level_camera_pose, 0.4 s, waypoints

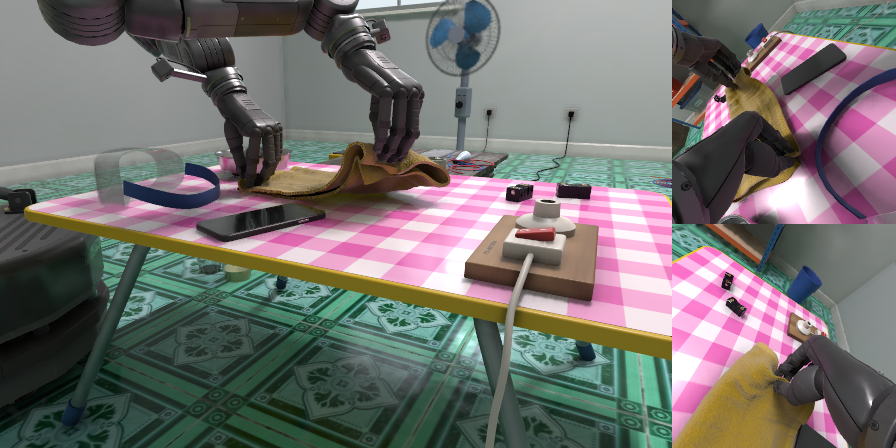R 81 86 646, 1 100 0, 76 -1 -66, 2, tips 14 34 125, 21 51 126, 3 52 125, -13 47 122, -27 49 109. L -140 142 744, 0 100 0, -79 0 61, 0, tips 14 -37 125, 21 -51 126, 4 -51 126, -13 -47 122, -28 -50 109. Camera 492, 0 28 96, 100 1 0
R520522411501600500576499434002t500500500i500500500m500500500r500500500l500500500 L465536436500600500421500561000t500500500i500500500m500500500r500500500l500500500

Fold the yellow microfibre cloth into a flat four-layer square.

R520523412501600500576499434000t505535484i498481491m501492496 L464533437499600500421499561000t505465483i498518491m501511494
